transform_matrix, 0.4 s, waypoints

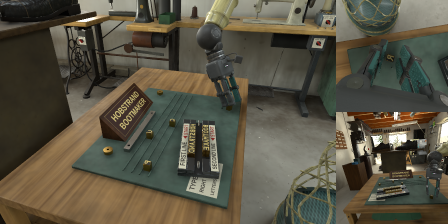R 553 -43 54, -43 25 -87, 50 86 0, 29. Base. Camera 585 729 432, 22 -84 -50, -97 -25 0
matrix: -0.748 0.504 -0.432 0.553 0.436 0.864 0.252 -0.043 0.500 0.000 -0.866 0.054; gripper: 0.029
base: 0.000 0.000 0.000

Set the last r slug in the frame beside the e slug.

matrix: -0.748 0.504 -0.431 0.553 0.437 0.863 0.252 -0.043 0.499 0.001 -0.866 0.051
